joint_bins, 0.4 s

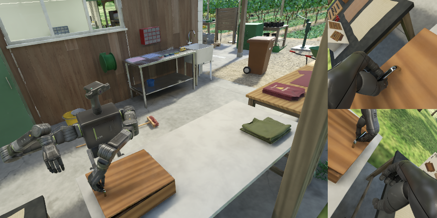R joints 127 82 -74 130 95 -94 44, 370 -317 252, 0 0 -100, 100 8 0, 45, tips 15 17 124, 21 77 125, 4 77 125, -13 77 122, -27 79 109. L joints 110 -15 -84 33 115 -81 -46, 551 -163 164, -2 15 -99, 8 99 15, 0, tips 13 -40 124, 17 -51 125, 4 -48 123, -13 -47 122, -30 -50 109. Torso joints 186. Base. Camera 1380 -199 982, -77 43 -47, 53 85 -9

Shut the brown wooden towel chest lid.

128 128 128 128 128 128 128 119 128 128 128 128 128 128 128 128 128 128 128 128 128 128 128 127 123 126 123 125 126 127 0 128 128 128 128 128 128 128 128 128 128 128 128 128 128 128 128 128 128 128
